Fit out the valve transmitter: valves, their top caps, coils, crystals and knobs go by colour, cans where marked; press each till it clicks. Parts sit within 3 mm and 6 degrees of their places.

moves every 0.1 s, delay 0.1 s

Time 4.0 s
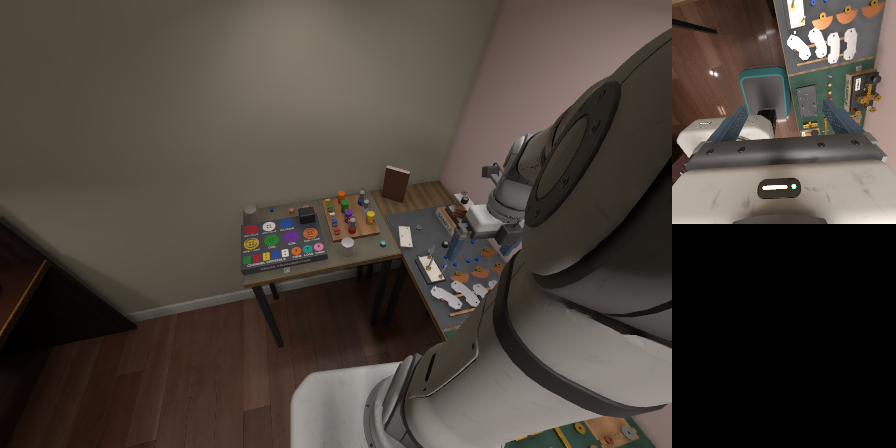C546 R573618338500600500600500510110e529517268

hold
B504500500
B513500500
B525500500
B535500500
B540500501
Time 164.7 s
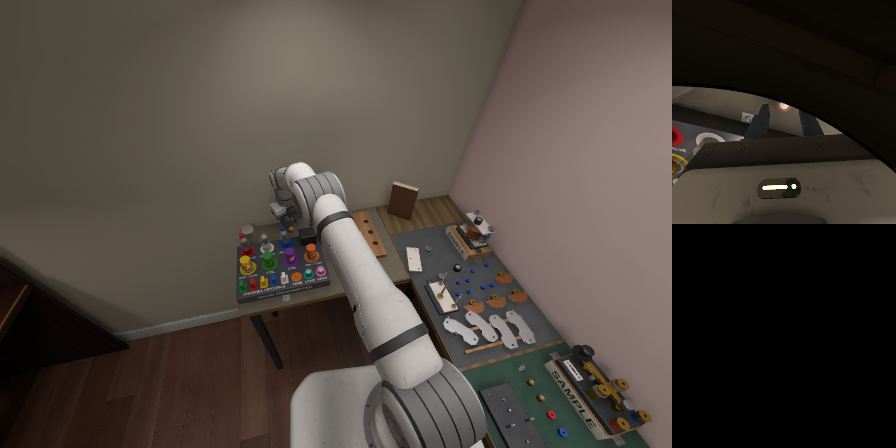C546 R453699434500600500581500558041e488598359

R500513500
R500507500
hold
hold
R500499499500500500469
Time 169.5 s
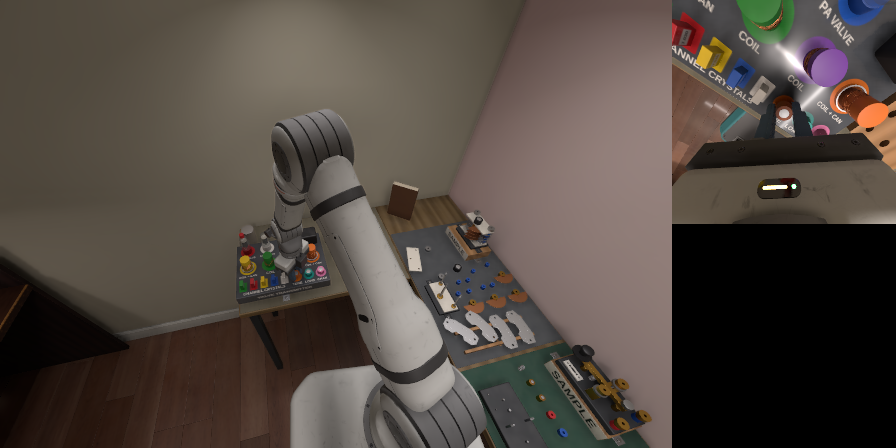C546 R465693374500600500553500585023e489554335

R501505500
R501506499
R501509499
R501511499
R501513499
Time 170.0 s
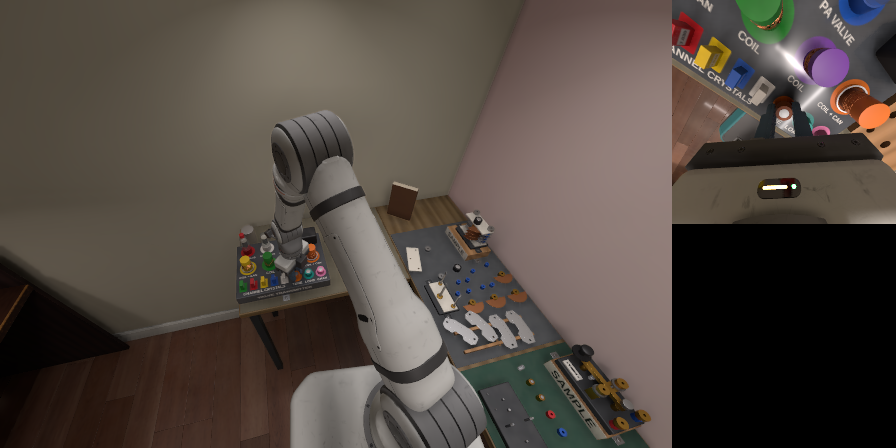C546 R464694375499600501553500585023e489554336

R501515499
hold
hold
hold
R501506499500500499507
R501501500500500499510
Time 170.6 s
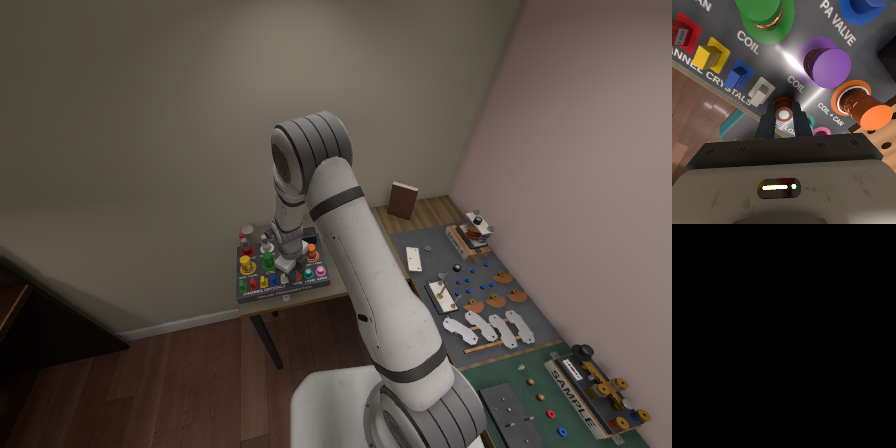C546 R464694375499600501553500585023e488555337

R500500500499500500509
hold
hold
hold
hold
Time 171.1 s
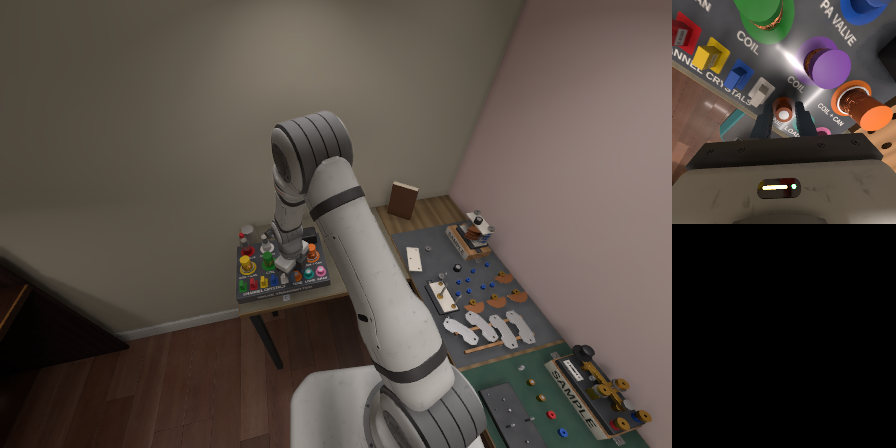C546 R465694375500600500553500585032e489554336

R501495500
R500490500
R500488500
R500489500
R500493499
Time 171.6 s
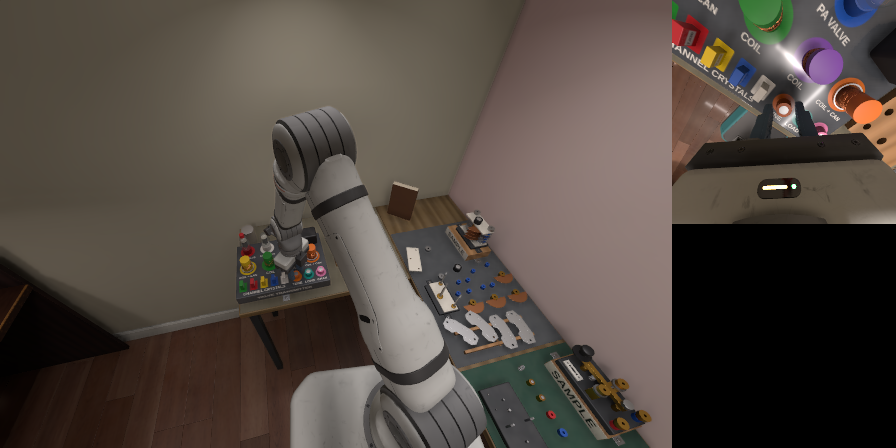C546 R465690375500600500553500585032e490551334

R501496499
hold
hold
R500500500500500500481
hold
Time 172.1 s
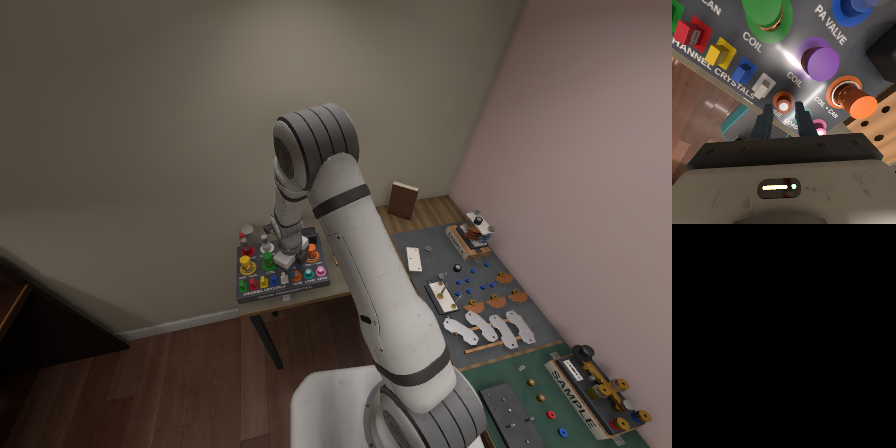C546 R465689374500600500553500585029e491551333

hold
hold
hold
R500502500
R500505500
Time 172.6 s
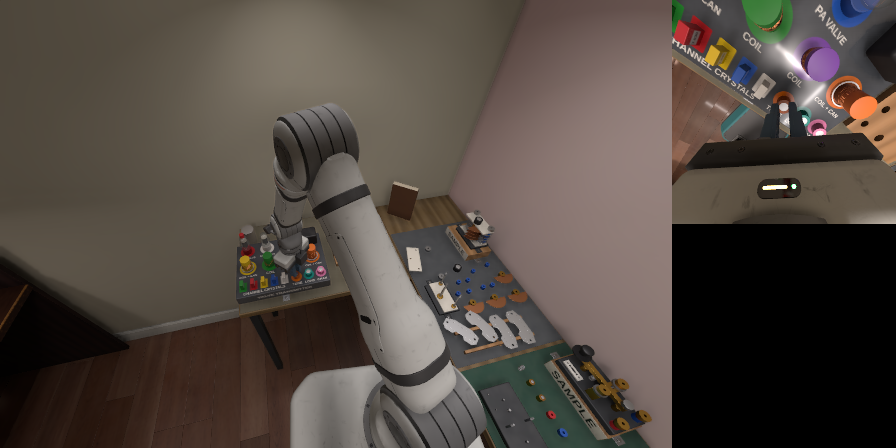C546 R465689374500600500553500585013e490551333

R500507499
R500507499
R500510499
R501513499
R501516498
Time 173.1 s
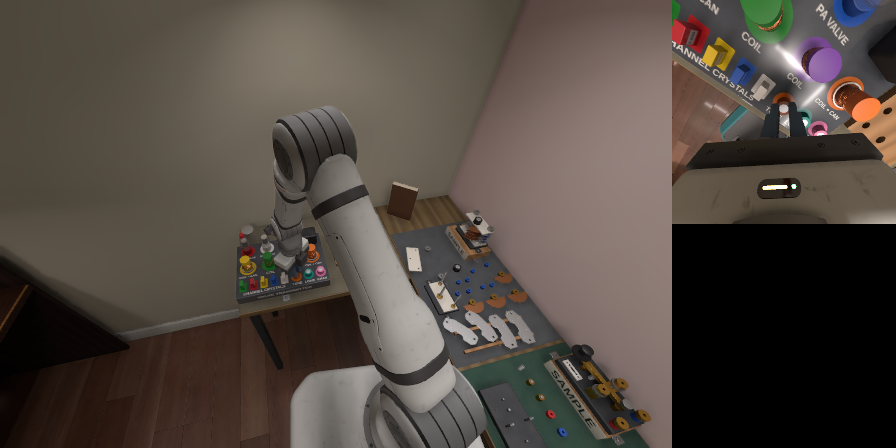C546 R464691375499600501553500585013e490552335

R501519498
R501520498
hold
hold
R501510499
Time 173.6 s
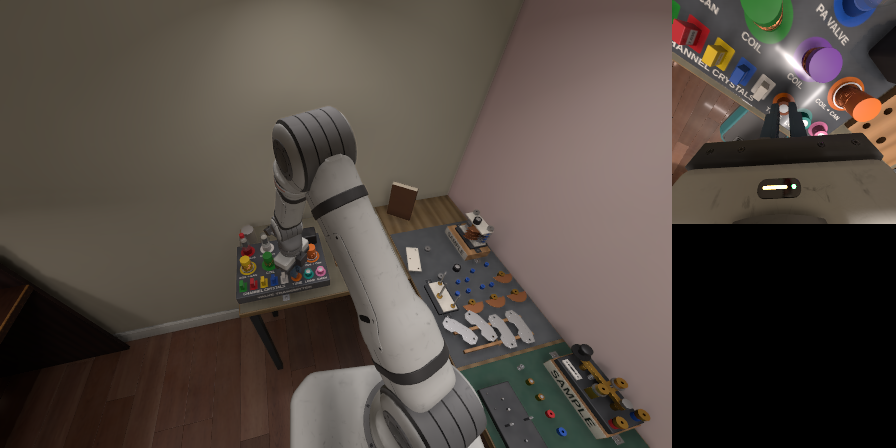C546 R464691375499600501553500585013e489552335

R501500500
R503492500500503499500
R508485501500507500511
R518482502500511500500
R529484504500515500526
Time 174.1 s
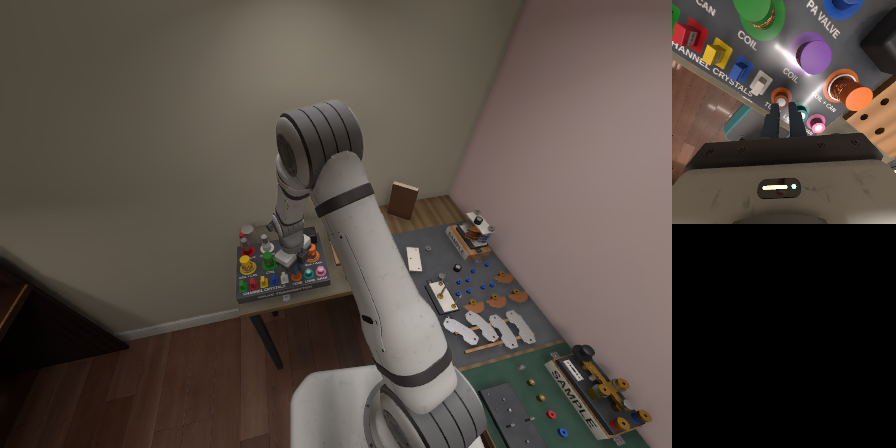C546 R469686375500600500561500579021e494548332

R537488504500518500500
R539492504500519500518
R534495504500516500500
R528497503500514500510
R526498502500512499500
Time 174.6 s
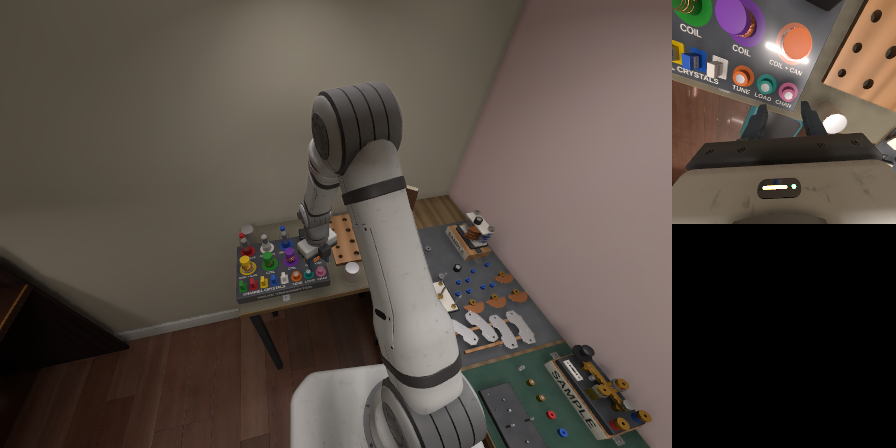C546 R487681377499600500582500557056e505543332

R527498503500512499508
R532499504500515500500
R537501504500517500500
R537504504500517500500
R533507504500516500500
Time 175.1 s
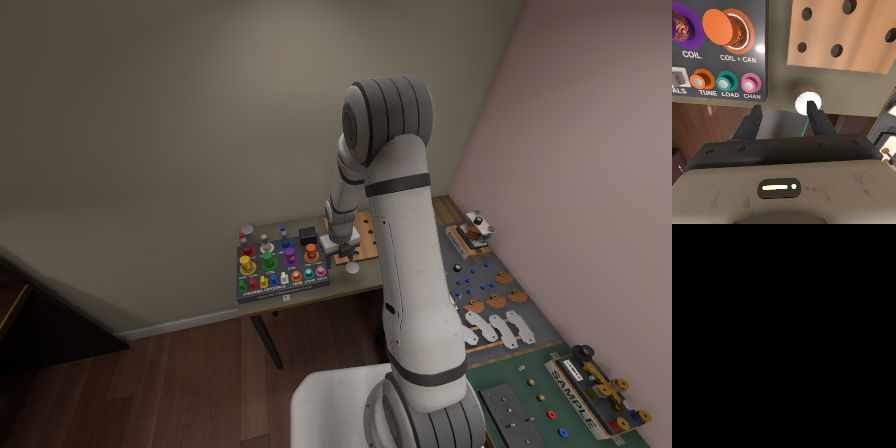C546 R503681378500600500594500535064e513542333

R523511502500511500500
R513512501500505499500
R505508500
hold
R501500500
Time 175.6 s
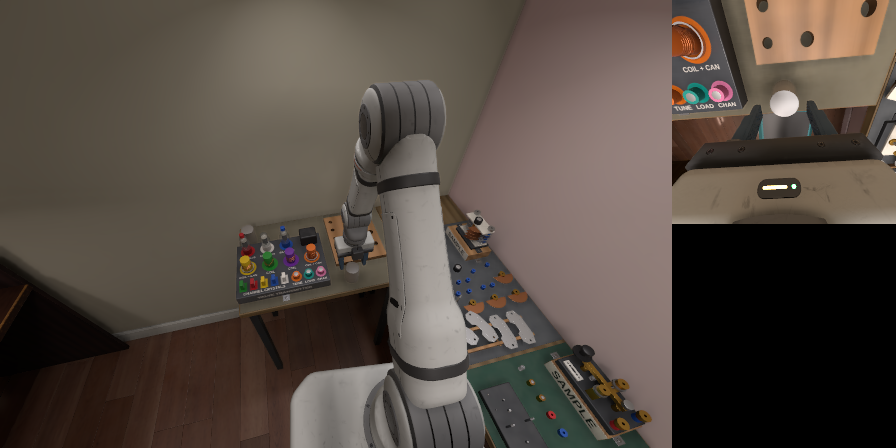C546 R511686379500600500598500522064e519544337

hold
R500502500
R500510500
R499519500500500500490
R500522501
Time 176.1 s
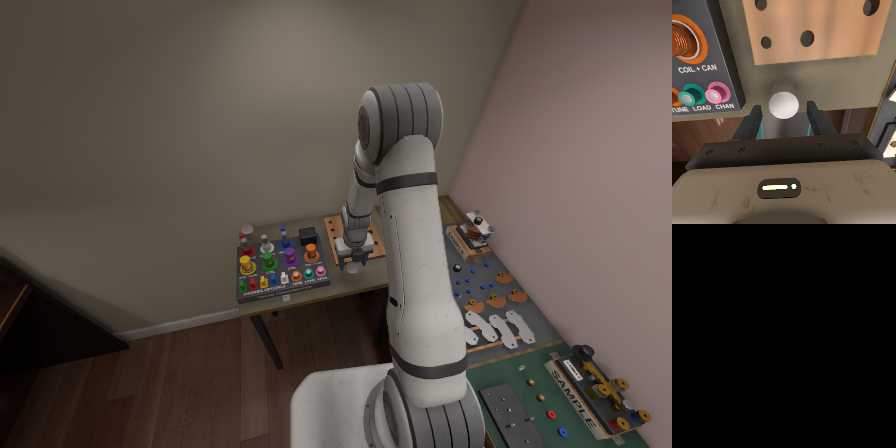C546 R512689379500600500597500522064e518545339

R500518500
R500510500
hold
hold
R500500500500500500479
hold
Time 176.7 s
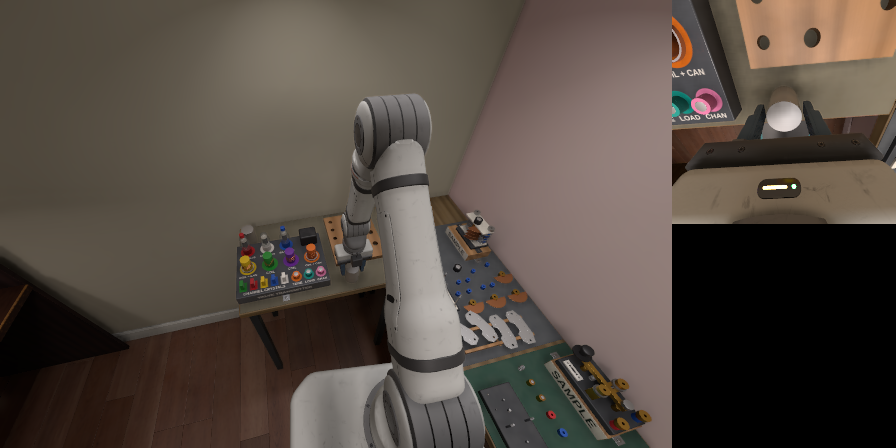C546 R511695379500600500597500522054e517551344

hold
hold
hold
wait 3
R499488500
R497475501
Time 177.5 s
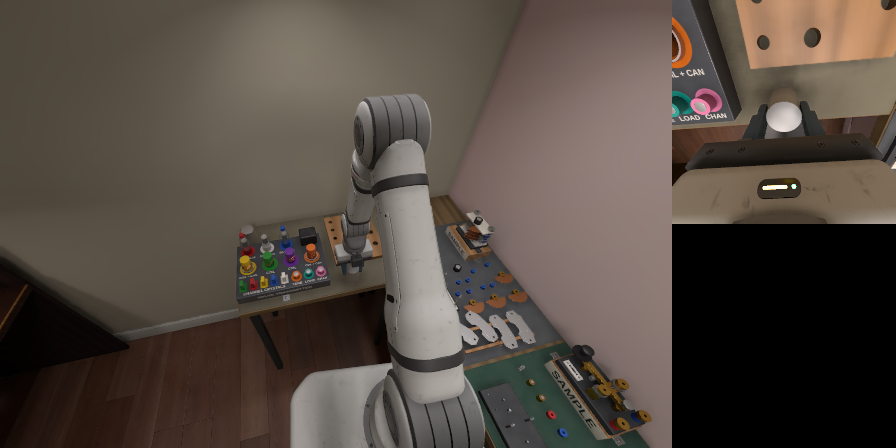C546 R511695379500600500597500522045e517550343

R489465505
R479461510
R467464515
R460470517
R456476520
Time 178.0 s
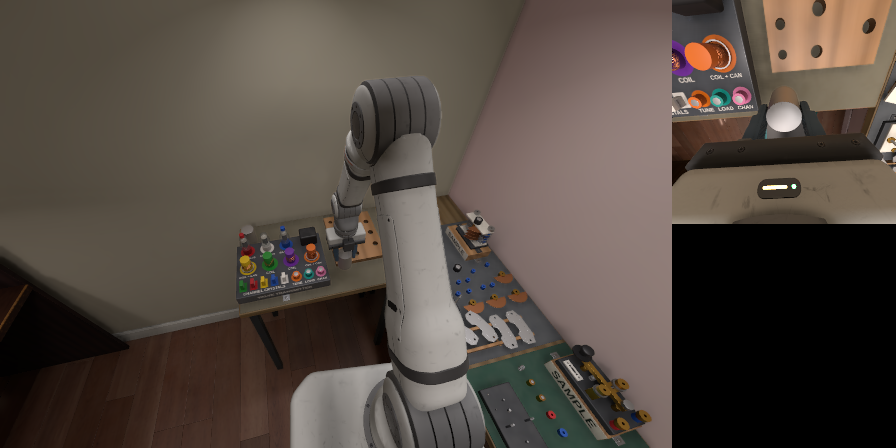C546 R500677385500600500598500522045e513541333

R456480520
R458485519
R462491517
R473500512
R485507507
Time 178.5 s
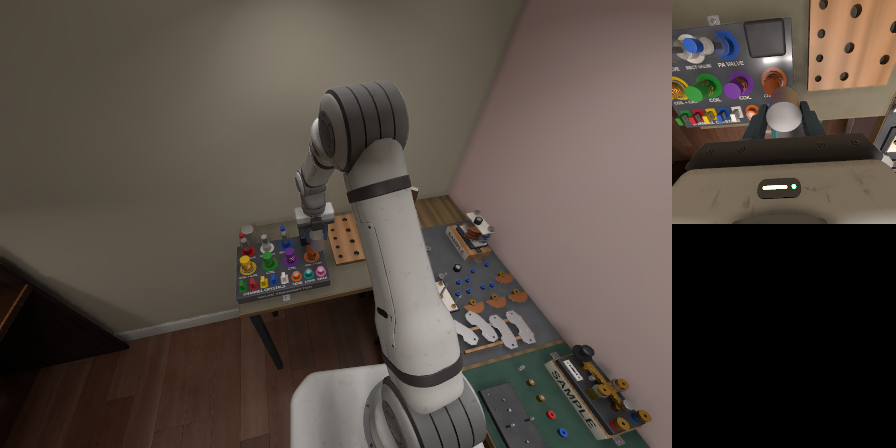C546 R479669394500600500597500522045e503545334

R494507503501500501500
hold
hold
hold
R501507499502500500500
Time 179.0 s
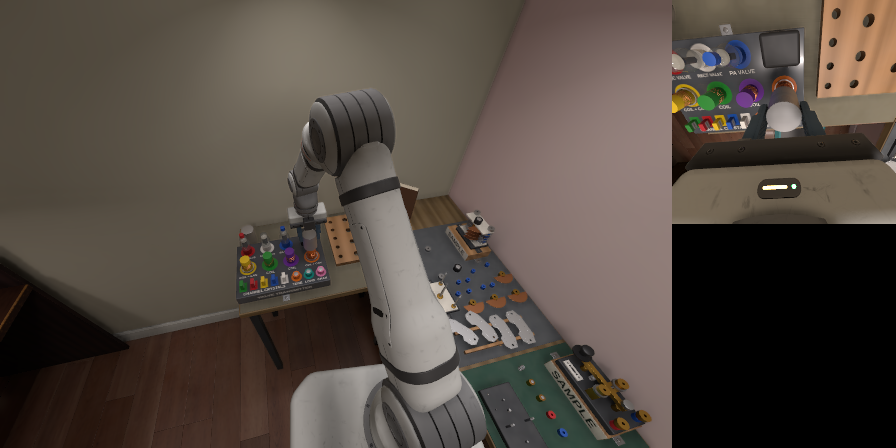C546 R476671396500600500597500522045e502546335

R501515498504500501500
R501522498504500501500
R501524498
R500521499
R500515500
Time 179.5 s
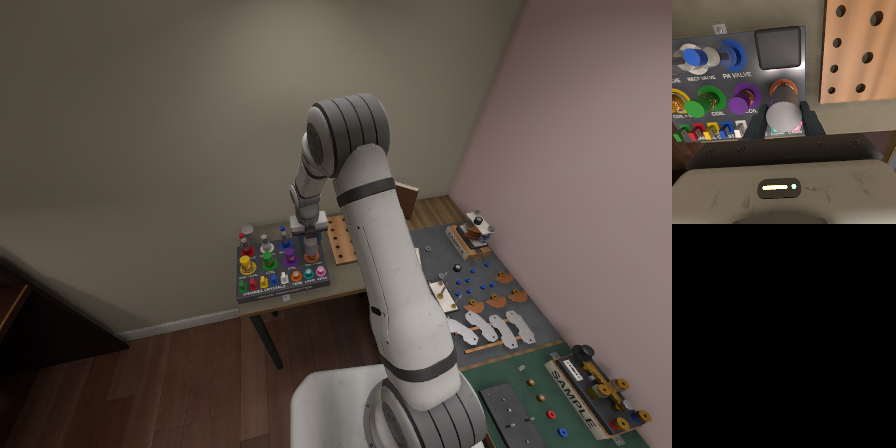C546 R477681395499600505597500522045e500550338

R500510500
R500506500
R500504501
R500502502
R499503503498500499500
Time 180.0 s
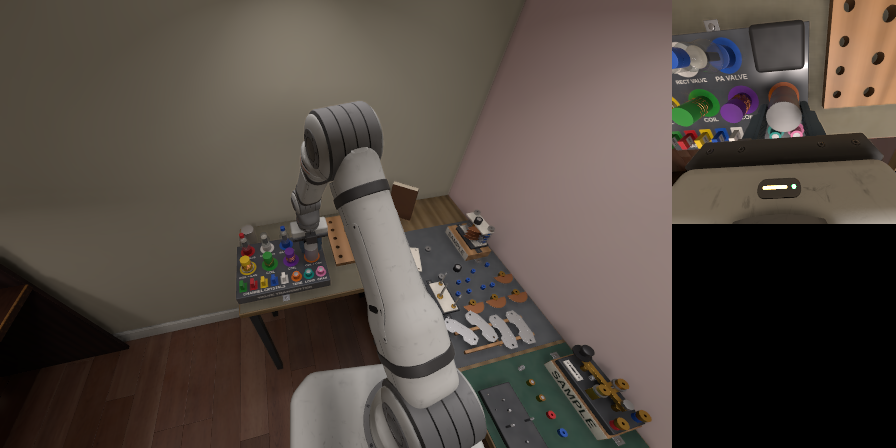C546 R476685395499600505597500522045e500553340

R499505503496500499500
R500510502497500499500
R501511499
R501515498
R501519498
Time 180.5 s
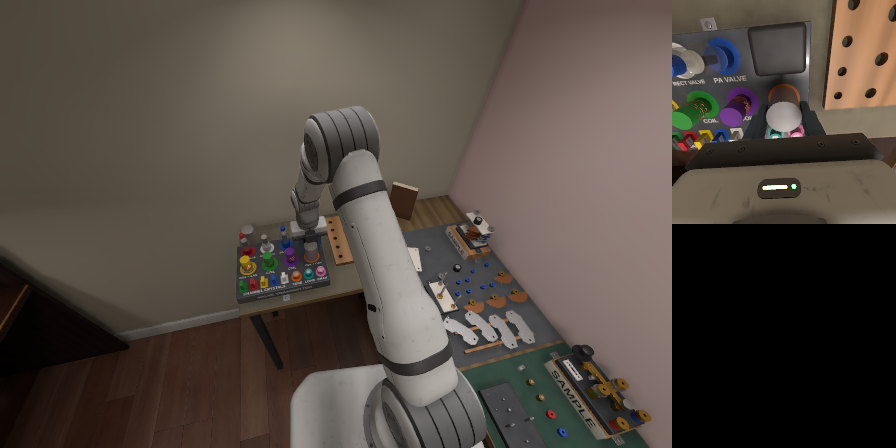C546 R476686396499600501597500523045e499555343

R501519498
hold
hold
R501510499499500500507
R501502499499500500510
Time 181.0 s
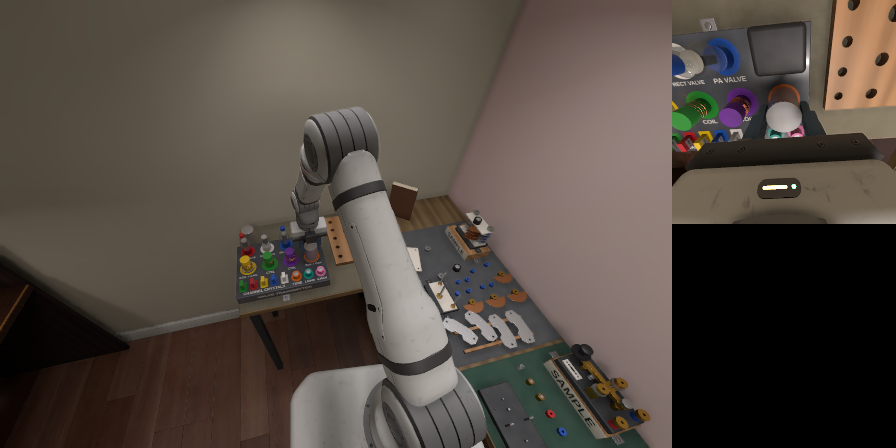C546 R476686396499600501597500522045e499555343

R500501500499500499509
R500500500
hold
hold
hold
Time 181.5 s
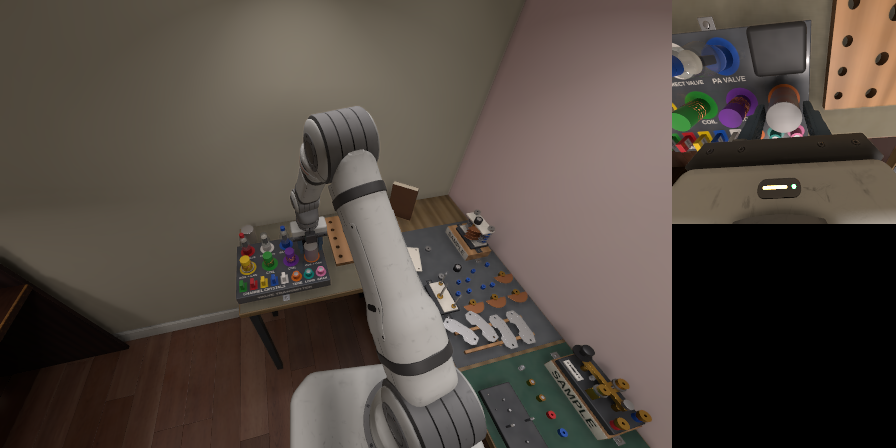C546 R476686396500600501597500522054e499555342

hold
R500488500
R499475500
R493466503
R483464507501500501503
R469470513
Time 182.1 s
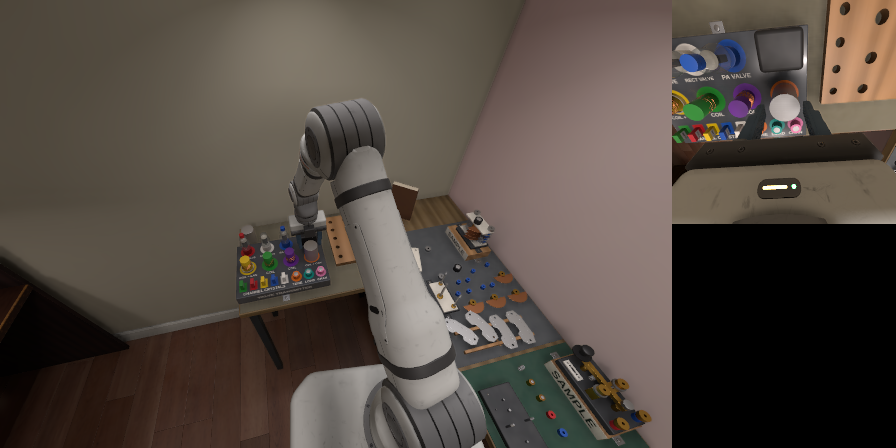C546 R474676397500600501597500522054e500549337

R458478518501500500505
R451487521502500500500
R449493522
R449496522502500501500
R449499522502500501505
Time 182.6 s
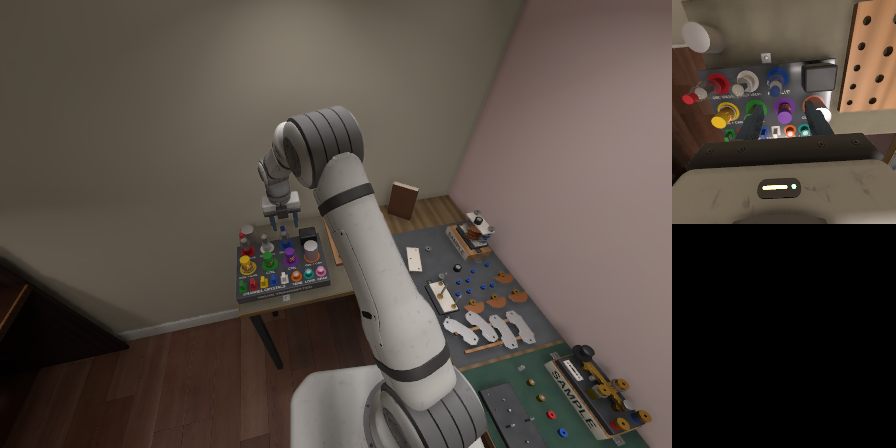C546 R451666407500600503597500522059e489558339

R449502522502500501500
R450506522502500501500
R451514521502500501500
R454521520502500501500
R464531516502500501500
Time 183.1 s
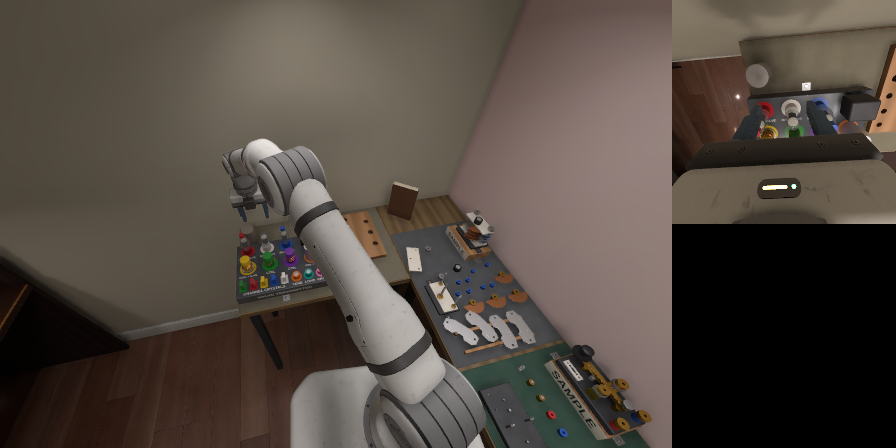C546 R424670418499600506597500522064e474582345

R474536511502500501500
R486532507
R494523503
R499511501
hold
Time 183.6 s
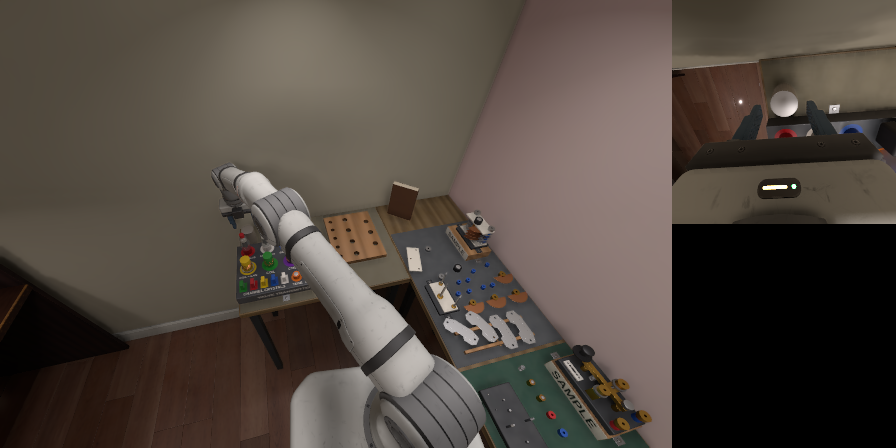C546 R414685423498600508597500522064e470599347

hold
R501510499
R501521499501500500490
R500524499
R500519500500500500500
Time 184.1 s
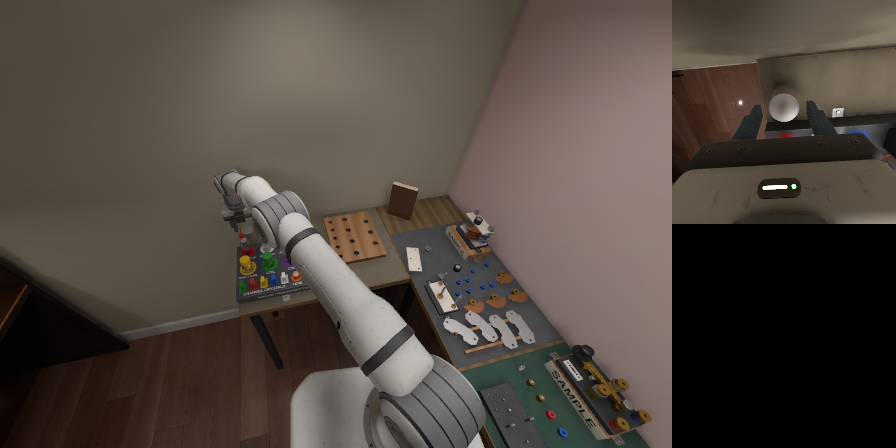C546 R415691422498600509597500522064e469602348

R500510500
hold
hold
R500499500500500500480
hold
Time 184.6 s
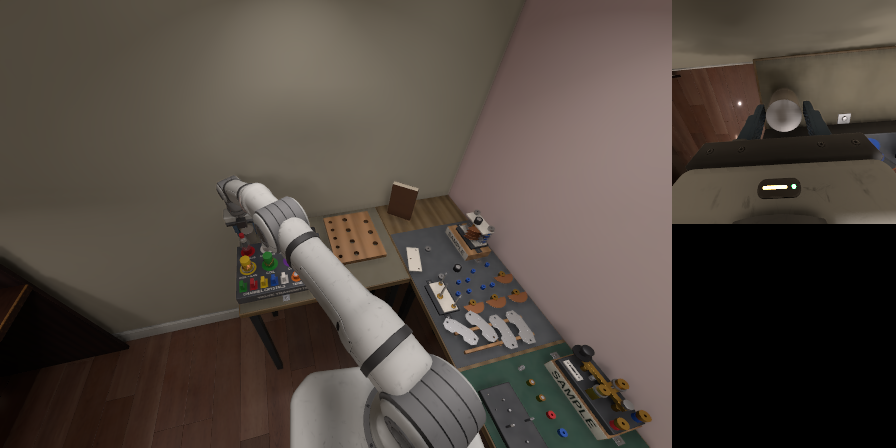C546 R415695423498600509597500522050e469605348

hold
hold
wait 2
R500488500
R500475499
R501460497
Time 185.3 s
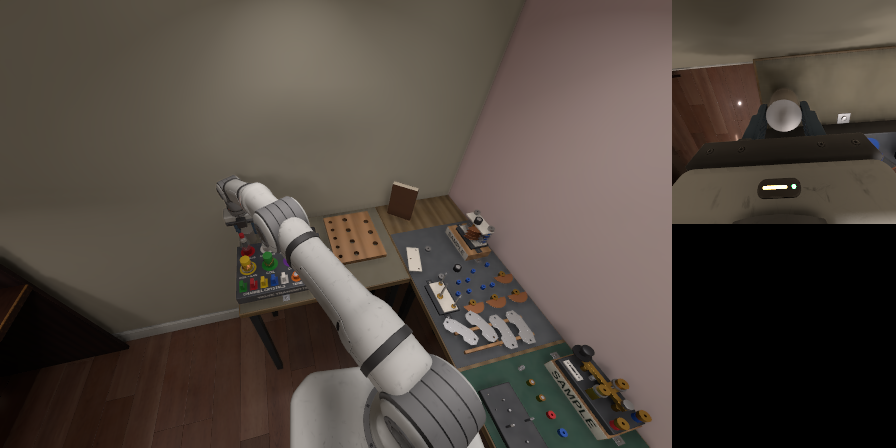C546 R415692422498600509597500522045e470601347

R501452495
R502447491
R503448485
R505453476
R507459468
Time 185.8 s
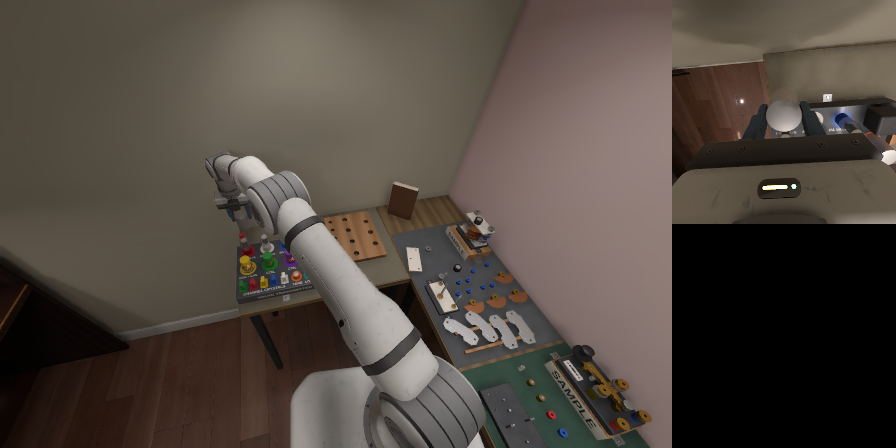C546 R415666417498600509597500522045e473577341

R510471458
R511484451
R511499448
R511510451
R508523461
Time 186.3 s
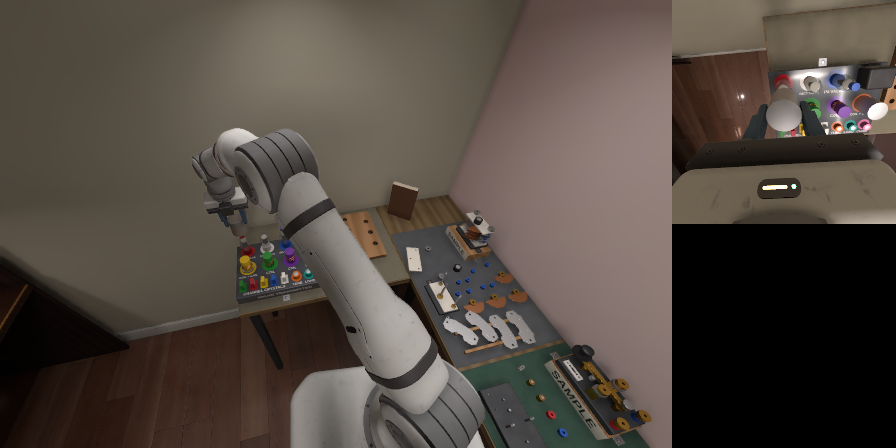C546 R420657394498600509597500522045e477554326

R506531473
R503530486
R502521494
R501510498
R500503500
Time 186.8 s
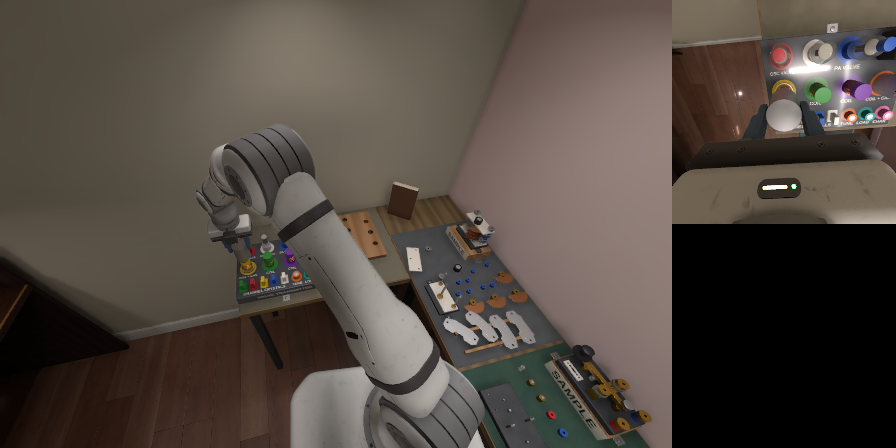C546 R423670383498600509598500522045e475555325

hold
hold
R500507499502500501500
R500515498504500501500
R500522497504500501500
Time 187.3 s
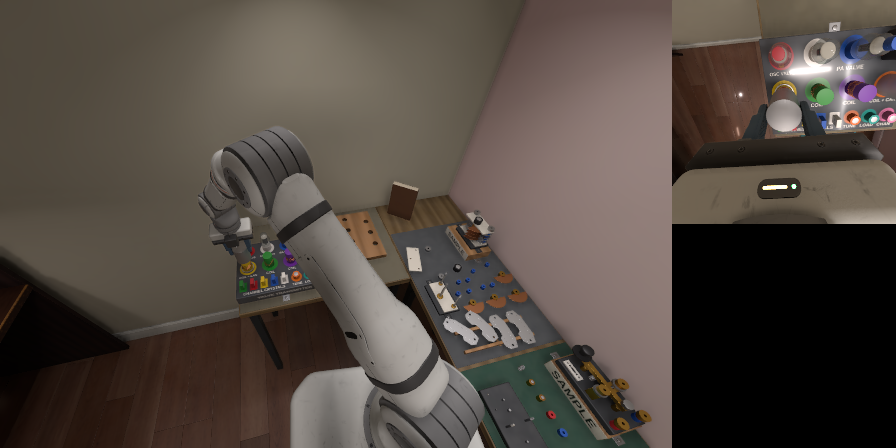C546 R423674383497599511597500522045e474556326

R500524498
R501521499501500500500
R500516500
R500510499
R500507500
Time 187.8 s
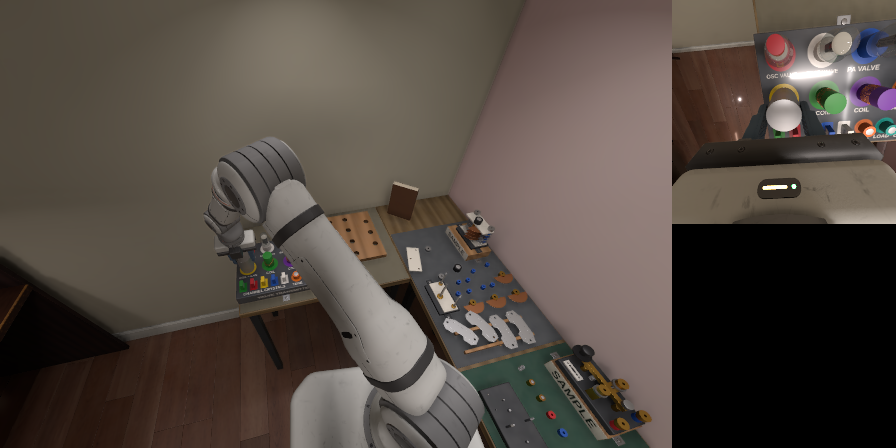C546 R423684383497599514598500522045e472560327

R500503502
R499502503
R499504503498500499500
R500504502495500499500
R500507501
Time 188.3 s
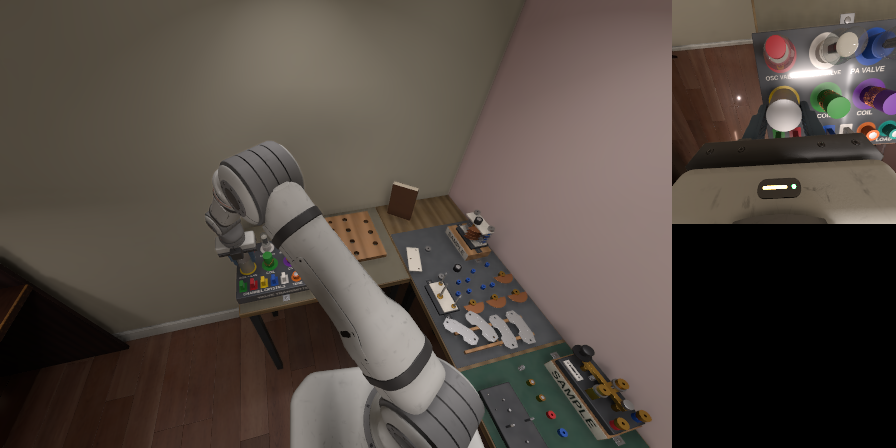C546 R422686384498599510597500522045e471563330

R501511499
R501516498
R502520499
hold
R502520499
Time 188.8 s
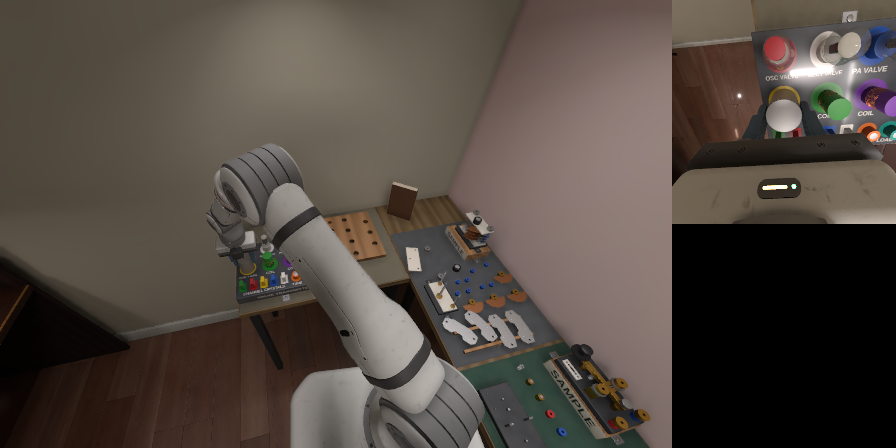C546 R422687384497599510597500523045e470564331

hold
hold
R501507499498501499508
R500502500498501499510
R500501500499500499509
